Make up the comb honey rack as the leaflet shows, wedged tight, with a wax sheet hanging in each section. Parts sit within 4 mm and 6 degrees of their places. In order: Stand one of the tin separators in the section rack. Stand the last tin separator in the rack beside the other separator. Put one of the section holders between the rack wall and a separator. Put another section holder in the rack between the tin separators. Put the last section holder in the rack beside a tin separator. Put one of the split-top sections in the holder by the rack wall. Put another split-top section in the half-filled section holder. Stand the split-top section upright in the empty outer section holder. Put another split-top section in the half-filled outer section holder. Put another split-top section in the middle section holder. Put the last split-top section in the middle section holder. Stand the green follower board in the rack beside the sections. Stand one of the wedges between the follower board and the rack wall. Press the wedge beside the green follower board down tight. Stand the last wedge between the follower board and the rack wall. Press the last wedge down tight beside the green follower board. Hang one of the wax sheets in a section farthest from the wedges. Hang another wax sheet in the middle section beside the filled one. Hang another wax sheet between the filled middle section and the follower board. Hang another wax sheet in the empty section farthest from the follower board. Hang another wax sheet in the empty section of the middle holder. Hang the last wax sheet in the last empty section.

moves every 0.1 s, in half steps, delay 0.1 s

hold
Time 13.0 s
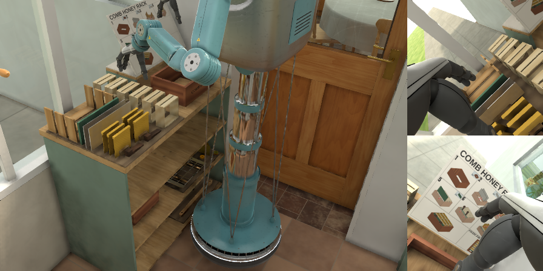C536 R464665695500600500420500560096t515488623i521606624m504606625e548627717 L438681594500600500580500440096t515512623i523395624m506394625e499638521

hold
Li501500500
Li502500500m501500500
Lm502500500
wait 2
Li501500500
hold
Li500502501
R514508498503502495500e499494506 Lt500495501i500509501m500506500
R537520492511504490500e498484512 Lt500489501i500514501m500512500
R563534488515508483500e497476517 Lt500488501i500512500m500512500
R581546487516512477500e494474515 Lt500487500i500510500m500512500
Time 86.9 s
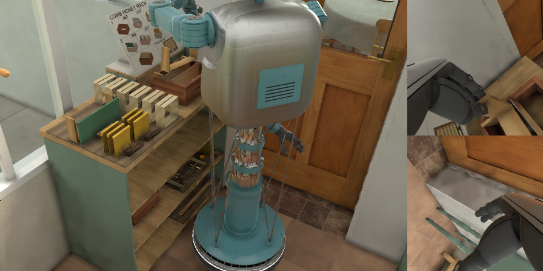C536 R615807641538552424577527558096t515488623i521606624m504606625e603706665 L493700729487597480450477417002t515464624i524447625m507446625e459645653

L500508502504494499500
L500508500502496500500
L500508500t504476490m498508496
L500508500500498500500
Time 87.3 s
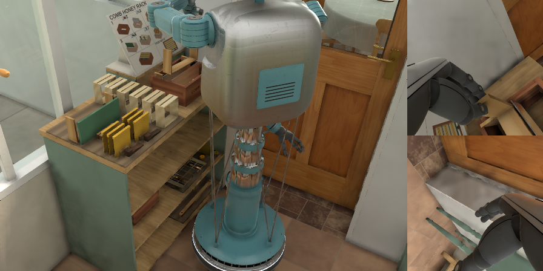C536 R615807641538552424577527558096t515488623i521606624m504606625e603706665 L493702729489598482453478415002t515464624i524447625m507446625e458646652

L500508500
L500510500
L500512500
L500512500
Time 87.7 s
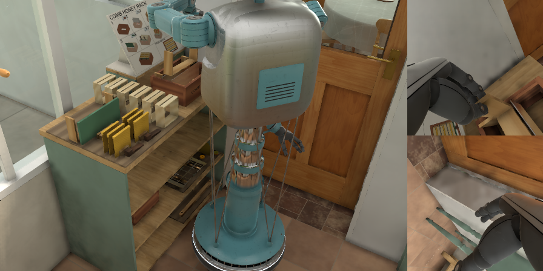C536 R615807641538552424577527558096t515488623i521606624m504606625e603706665 L493704729489598482453479414002t515464624i524447625m506446625e458647652

hold
hold
hold
L502502500500502500500
L502506500500504498500
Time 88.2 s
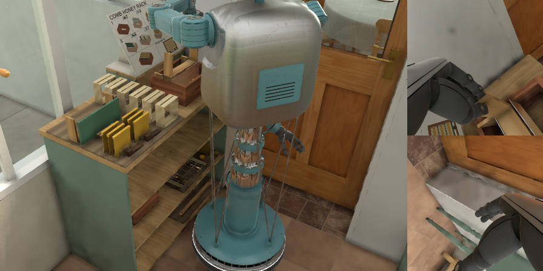C536 R615807641538552424577527558096t515488623i521606624m504606625e603706665 L493705729489598482453479414002t515464624i524447625m506446625e458648652

L502508500
L502510502
L502512502
L500516502
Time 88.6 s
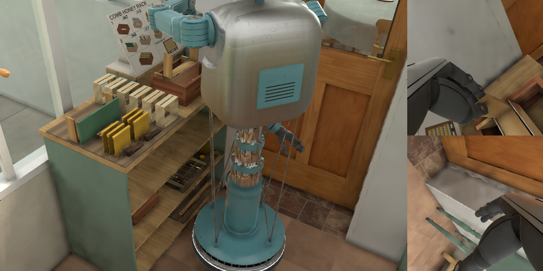C536 R615807641538552424577527558096t515488623i521606624m504606625e603706665 L493707729490598482452479415002t515464624i524447625m506446625e458649652

L500514500
L500512498500500500500
L497510496502500500500
L497508496504500497500e489500494
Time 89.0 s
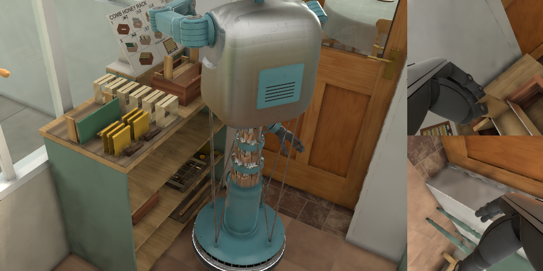C536 R615807641538552424577527558096t515488623i521606624m504606625e603706665 L494710729490598482451479415002t515464624i524447625m506446625e459651652

Lm500507497
hold
L500500500
hold
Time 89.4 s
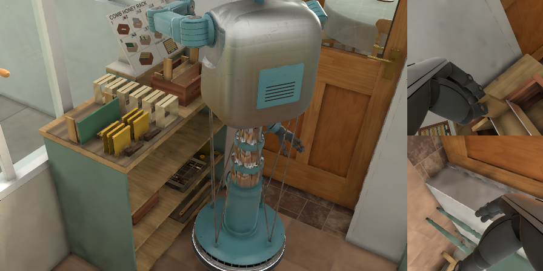C536 R615807641538552424577527558096t515488623i521606624m504606625e603706664 L493711729491598484451481415002t515464624i524447625m507446625e457651651

L498502498
L497516494504500499500
L495532493510500496500
L495546493
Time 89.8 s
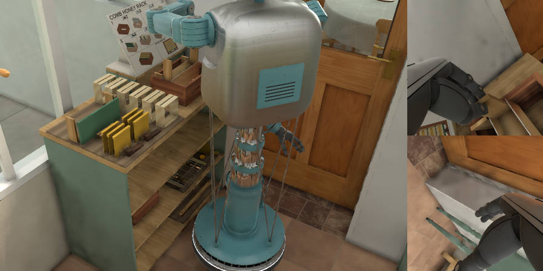C536 R615807641538552424577527558096t515488623i521606624m504606625e603706664 L493713728492599486451484414002t515464624i524447625m507446625e456652650

L497554496
L502556500
L502554500500500500500
L498540500
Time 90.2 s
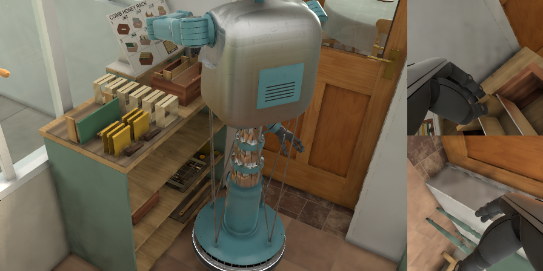C536 R615807641538552424577527558096t515488623i521606624m504606625e603706664 L493724728493599488451486414002t516464624i524447625m507446625e456658648

L498526500t503481493i497508497m499505498
L500514500t501494498i499503499m500502499
Lt500501500i500499500m500499500
Lt500501500
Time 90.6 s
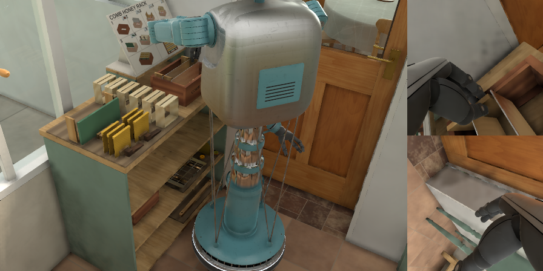C536 R615807641538552424577527558096t515488623i521606624m504606625e603706664 L492729728493599488451486414004t515465624i524447626m507446625e458662648

Lt500501500i500498500m500498500
Lt500501500i500497500m500497500
Lt500505499i501491500m500493500
Lt500504500i501489500
Lt500502500i500489500
